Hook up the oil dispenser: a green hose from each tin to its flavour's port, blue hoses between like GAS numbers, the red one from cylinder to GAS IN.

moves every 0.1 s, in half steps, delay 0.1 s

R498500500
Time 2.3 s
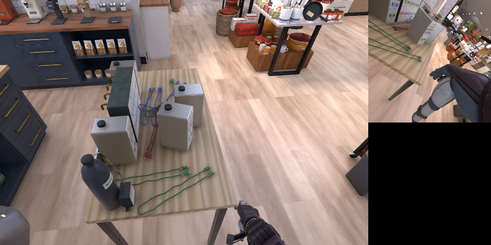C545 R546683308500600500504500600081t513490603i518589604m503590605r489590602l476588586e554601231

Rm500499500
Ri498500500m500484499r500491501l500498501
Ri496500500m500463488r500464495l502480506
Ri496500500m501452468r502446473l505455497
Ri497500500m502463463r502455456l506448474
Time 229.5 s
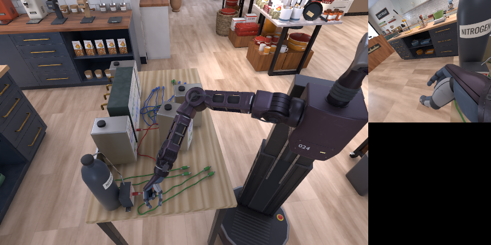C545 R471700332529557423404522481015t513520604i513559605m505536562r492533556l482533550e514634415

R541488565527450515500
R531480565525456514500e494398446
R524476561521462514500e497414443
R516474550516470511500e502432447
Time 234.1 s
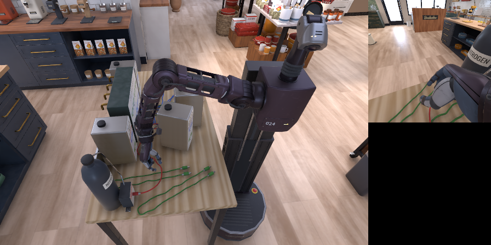C545 R468692371555581480445517418015t513520604i513559605m505536562r492533556l482533550e483594400

hold
hold
hold
hold
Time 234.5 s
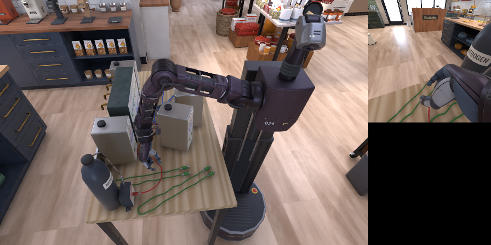C545 R468692371555581480445517418015t513520604i513559605m505536562r492533556l482533550e483595400

hold
R507508503498496500500
R514518508498490500500
R523530514496482499500
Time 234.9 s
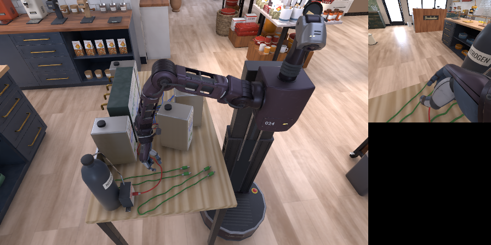C545 R469694372556581480447516417015t513520604i513559605m505536562r492533556l482533550e483595400

R530542519494474499500
R537558523490466500500
R544572530487458498500
R553584535487452496500
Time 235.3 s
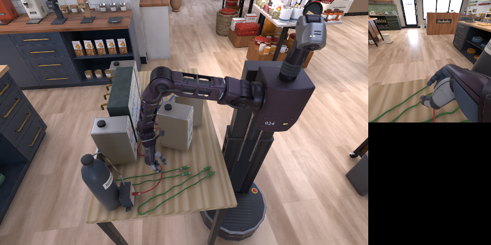C545 R475703376559579488465512407015t513520604i513559605m505536562r492533556l482533550e480604403

R558590538487448496500
R556588538487450496500
R551580535487454496500
R542566527491464496500
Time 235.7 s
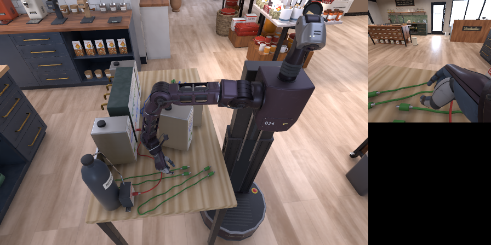C545 R486721384564577502499503400015t513520604i513559605m505536562r492533556l482533550e478624409

R535552522493470497500
R525536516495478497500
R518524509498486498500
R511512504
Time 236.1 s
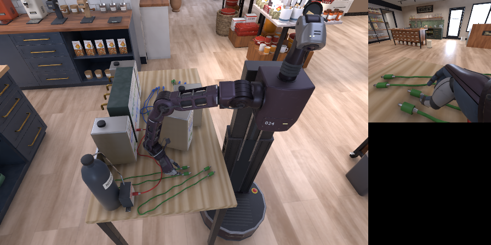C545 R492731389565575510519498402015t513520604i513559605m505536562r492533556l482533550e480638414

R504504499500498500500
hold
hold
hold
R512504500
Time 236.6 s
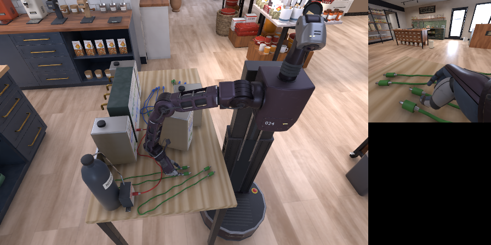C545 R492732389565575512520498402015t513520604i513559605m505536562r492533556l482533550e480640414

R524508497
R534516496498498502500
R536522495
R528528497
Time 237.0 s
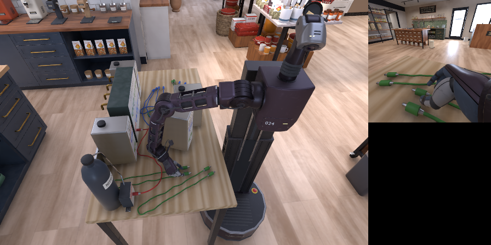C545 R497735388564576512521497402015t513520604i513559605m505536562r492533556l482533550e480641414

R514526497
R504522499
R502514500
R502508500
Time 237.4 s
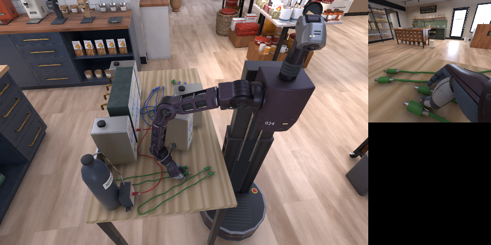C545 R499740388564576512521497402015t513520604i513559605m505536562r492533556l482533550e482646415

hold
R504502499t498500501
Rt497499501
Rt498503500i500497500
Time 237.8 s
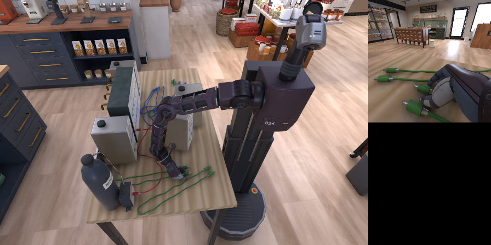C545 R499740388564576512521497402015t515521604i513559605m505536562r492533556l482533550e482647415

Rt498504500
Rt498505500i500497500
Ri500497500
Rt497504500i499497500
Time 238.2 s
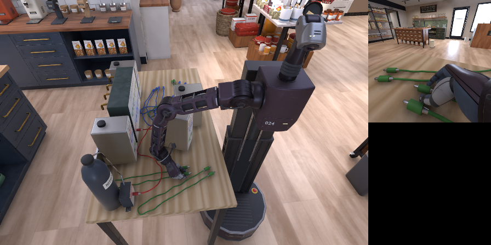C545 R499740388564576512521497402011t515523605i513557605m505536562r492533556l482533550e482647415

Rt497505500i499497501
Rt497506499i500496500
Rt497506499i500495500
Rt498506498i501494498
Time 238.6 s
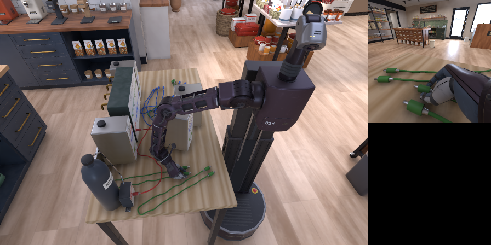C545 R499740388564576512521497402007t515526605i513554606m505536562r492533556l482533550e482647415

Rt500517494i503483494m500500498r500500498l500501498
Rt501527488i505474488m500500497l501500498
Rt502531485i506471485r500500497
R504498499t501529486m500500497l501500498
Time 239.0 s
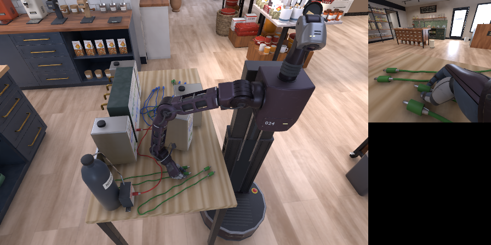C545 R499740388564576512521497402004t515528604i513552605m505537560r492533554l482533548e482647415

R502492500m500500497r500500498
R502478500r500500498l500500498
R502460500t501521491i504478490m500500497r500500498l500500498
R504450499t499513496i502486495r500500498
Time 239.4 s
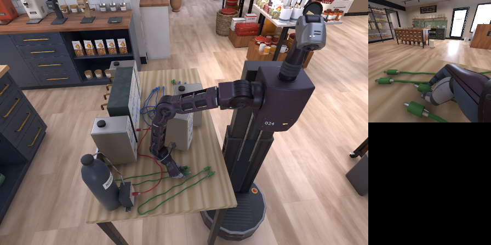C545 R499737388564576512521497402003t515528604i513552605m505537557r492533552l483533546e481645415

R504448499t500514495i503485494m500500497r500500498l500500498
R502460500t501518494i503482493r500500498
Rt502521491i504480491m500500498r500501498l500501498
Rt501519493i502481493m500501498
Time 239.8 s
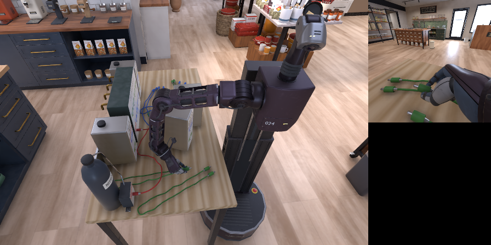C545 R499729388564576512521497402004t514527604i515552605m505537554r492533549l482533544e479634413

R504500499t501514495i501487495
Rr499501499l500501499
hold
Rt501513496i502486495
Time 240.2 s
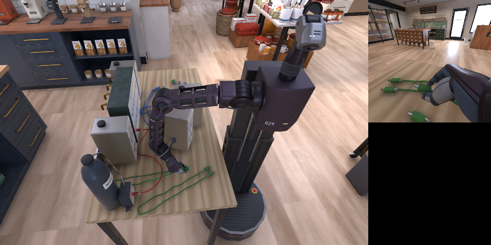C545 R500729388564576512521497402005t515528604i513552605m505538553r492534548l482534543e479634413

hold
hold
Rr500501499
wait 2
R502492500502498500500
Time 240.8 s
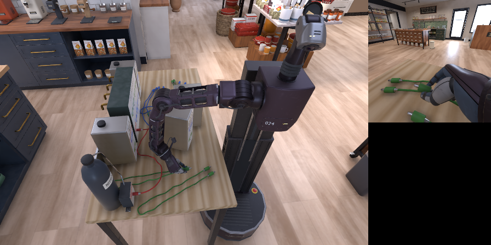C545 R500729388564576512521497402005t515527604i513552605m505538553r491535547l482535543e479634413

R500486500502494502500
R498482500505488503500
R496482501507480505500
R494480501509472506500
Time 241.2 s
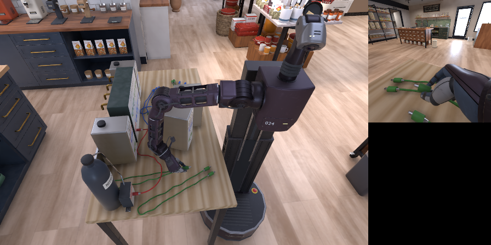C545 R499726389562576517527500404005t515527604i513552605m505538553r492535547l482535543e478631412

R490478502510466508500
R487476507512460510500
R481476510515452513500
R478480512518446517500
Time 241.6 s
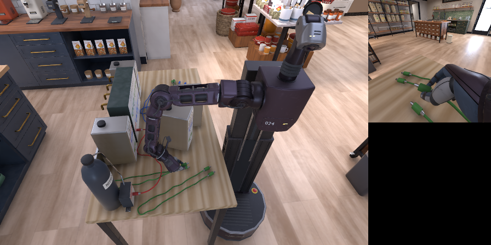C545 R496722390550578538550509414005t515527604i513552605m505538553r492535547l482535543e478626409

R474484515516444519500t501515495i502485495r500501500
R473488517514442522500t501518493i503482493
R473490519512442522500t502521492i504479492
R472490522511440524500t501518493i503482493
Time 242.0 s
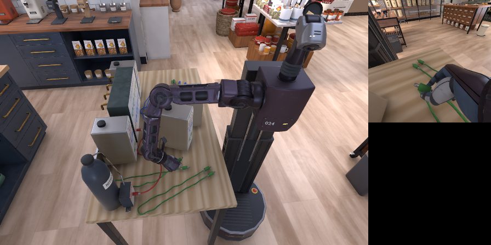C545 R490719395520577560577526441005t515528604i513552605m505538553r492536547l482535543e478623408

R472490524509440525500t502520492i504479491
R472490524505440524500t502523490i505477489
R474490523502442522500t502526488i505474487
R472492526499442518500t501518493i504481492
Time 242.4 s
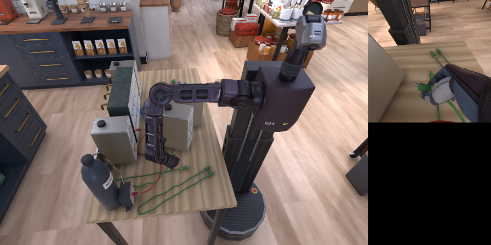C545 R482717399481575564588542478004t516528604i513552605m505538553r492536547l482535543e478620406

R472496526499442515500t500512496i502487496
R468500526500442508500i501486495
R468502526502442500500
R469506528503442493500t501513496
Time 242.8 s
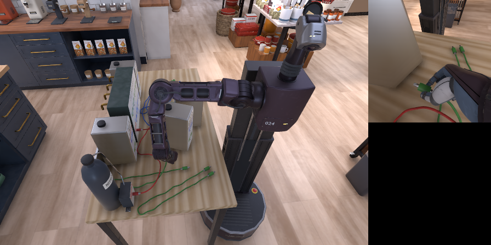C545 R475717404452572550586549513005t515528604i514552605m505538553r492536547l482535543e478615405

R469508528506444487500
R468512526509446482500
R468514524510446480500
R472514522513452481500
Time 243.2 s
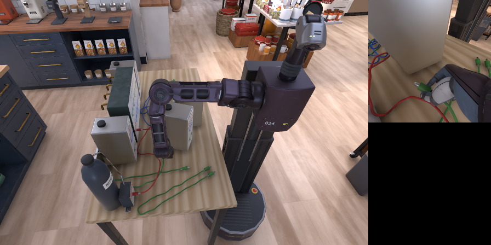C545 R468719409443576531579539548005t516527604i513552605m505538553r492536547l482535543e478616405

R475512519511460484500
R481510516510468486500
R486506511508472490500
R491506508507480493500
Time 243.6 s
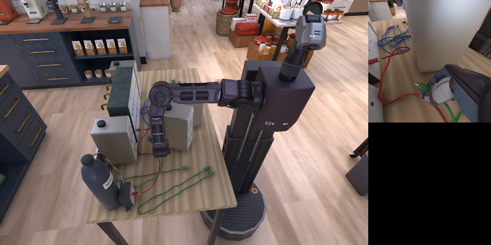C545 R462722413445581522566526570005t516527605i513552605m505538553r492536547l482535543e478619406

R495504505506486497500
R496500503
hold
R502498500500500500500
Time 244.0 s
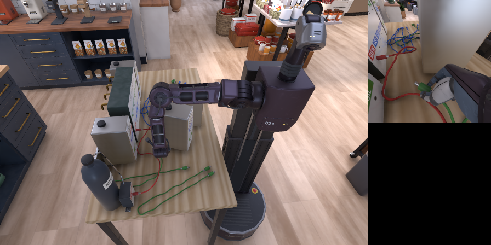C545 R461723414445581520560522577005t517527605i513552605m505538553r492536547l482535543e478621406

hold
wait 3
Rt498514495
R500500500502498500500
R498502502502494498500
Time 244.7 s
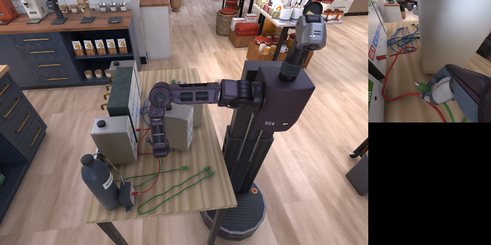C545 R461723414445581520560522577005t516527604i513552605m505538553r492536547l482535543e478621406

R495504505503486495500
R491504508507480495500
R488506510511472492500
R484508513512466490500
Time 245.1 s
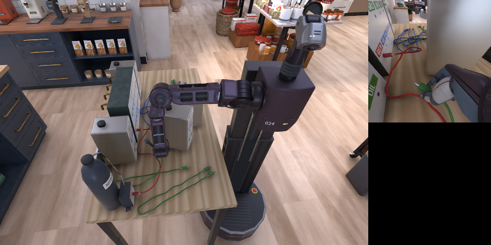C545 R459724415446583517552517584005t516527604i513552605m505538553r492536547l482535543e478622407

R479512516514456489500
R475514519518450488500
R472514522522446490500t499515495i502485495
R469514520522446490500t500518494i503482493
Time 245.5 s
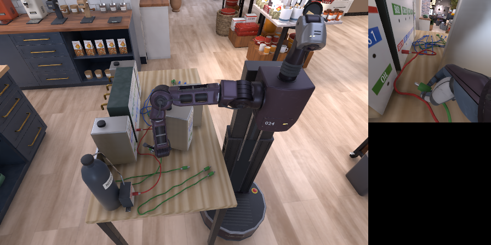C545 R454726418449586510525503597005t516527604i513552605m505538553r492536547l482535543e478626408

R471512518521450492500t500521492i504479491
R470510516517454495500t500523490i504476489
R472508512515462495500t500526488i505474487
R475506507512472498500t501528486i506472485
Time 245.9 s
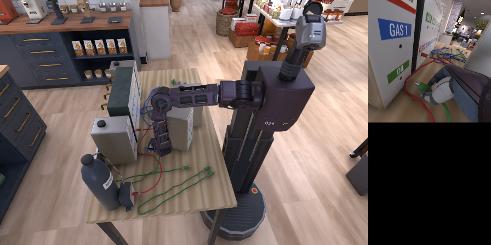C545 R448729422452587505490489599004t516528604i514552605m505538553r492536547l482535543e478630411

R481506506508480498500t500525489i504474487
R482502503506486501500t499516494i503482493
R486500501504492501500t498511496i503486495
R492500500t498512496i502486495
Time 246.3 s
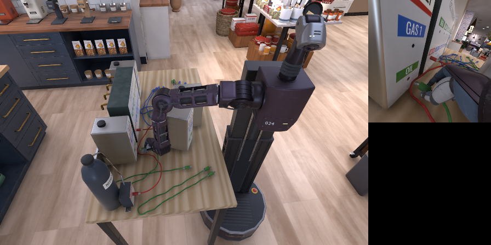C545 R443730423452588504477483596004t517528604i514552605m505538553r492536547l482535543e479633412

R496498499
R500498498
hold
hold
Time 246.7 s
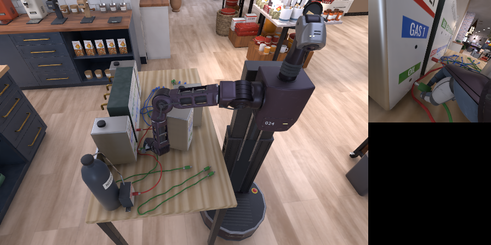C545 R442730423452588504477483596005t516527604i513552605m505538553r492536547l482535543e479633412

hold
hold
hold
hold
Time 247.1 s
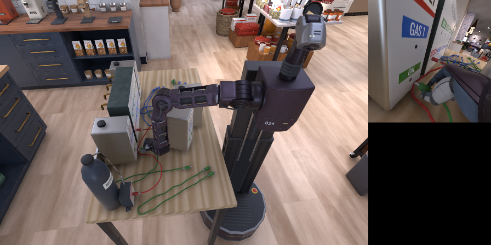C545 R442730423452588504477483596005t516527604i513552605m505538553r492536547l482535543e479633412

hold
hold
hold
hold
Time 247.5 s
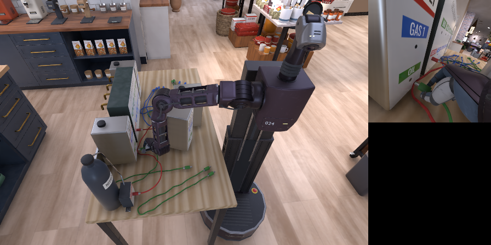C545 R442730423452588504477483596005t516527604i513552605m505538553r492536547l482535543e479633412

hold
hold
hold
hold
hold
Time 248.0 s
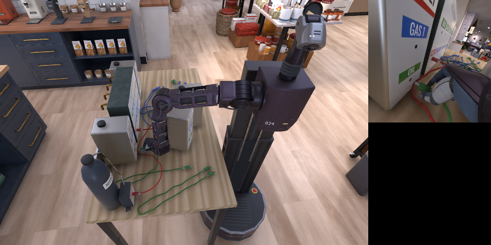C545 R442730423452588504477483596005t516527604i513552605m505538553r492536547l482535543e479633412

hold
hold
hold
R498498498
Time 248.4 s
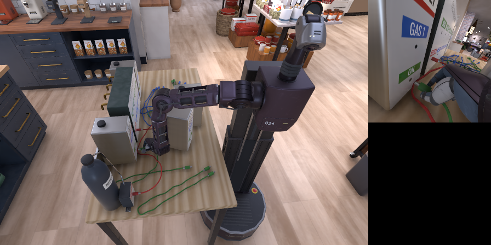C545 R442730423452588504477483596005t516527604i513552605m505538553r492536547l482535543e479633412

R491498498
R489498498500498500500
R490500500
R494498499
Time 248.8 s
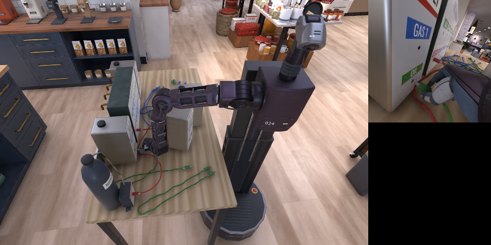C545 R440730423452588504476483596005t516527604i513552605m505538553r492536547l482535543e479633412

hold
hold
hold
hold
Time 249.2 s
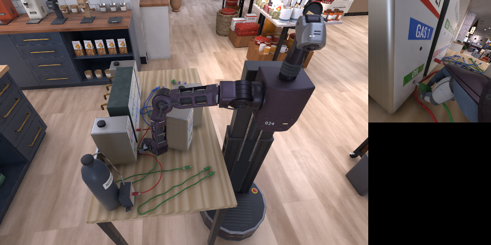C545 R439730423452588504476483596005t516527604i513552605m505538553r492536547l482535543e479633412

hold
hold
hold
hold
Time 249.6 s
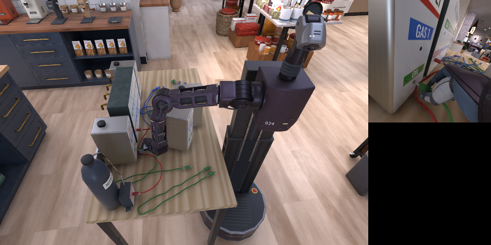C545 R439730423452588504476483596005t516527604i513552605m505538553r492536547l482535543e479633412

hold
hold
hold
hold
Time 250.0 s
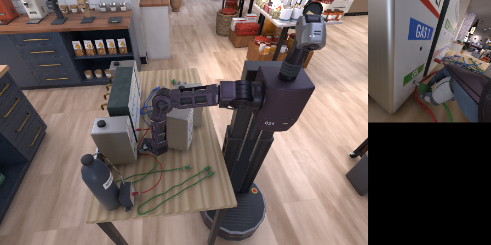C545 R439730423452588504476483596005t516527604i513552605m505538553r492536547l482535543e479633412

hold
hold
hold
hold
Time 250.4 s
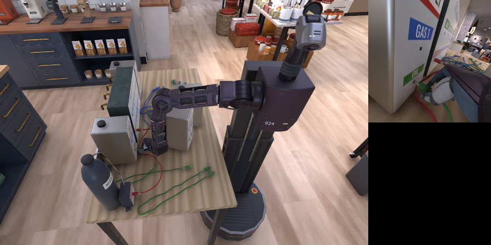C545 R439730423452588504476483596005t516527604i513551605m505538553r492536547l482535543e479633412

hold
hold
hold
R500500500
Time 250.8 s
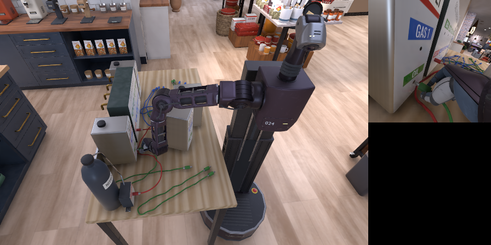C545 R439730423452588504476483596005t516527604i513551605m505538553r492536547l482535543e479633412

R496500499500500498500
R493500497
R491498498
R493498497
